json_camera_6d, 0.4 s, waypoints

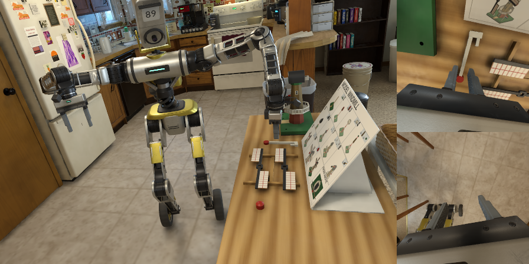R -475 -23 1123, 24 93 28, -96 28 -10, 70. L 333 9 1191, 16 89 44, -30 47 -83, 24. Base. Camera 624, -16 -89 -43
{"right": {"position": [-0.475, -0.023, 1.123], "rotation": [0.175, 0.247, -0.953, -0.955, 0.278, -0.103], "gripper": 0.070}, "left": {"position": [0.333, 0.009, 1.191], "rotation": [0.943, 0.000, -0.334, -0.296, 0.465, -0.834], "gripper": 0.024}, "base": [0.000, 0.000, 0.000]}

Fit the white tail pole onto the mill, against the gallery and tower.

{"right": {"position": [-0.475, -0.023, 1.123], "rotation": [0.175, 0.247, -0.953, -0.955, 0.278, -0.103], "gripper": 0.070}, "left": {"position": [0.337, 0.040, 1.205], "rotation": [0.939, 0.001, -0.345, -0.307, 0.457, -0.835], "gripper": 0.023}, "base": [0.000, 0.000, 0.000]}
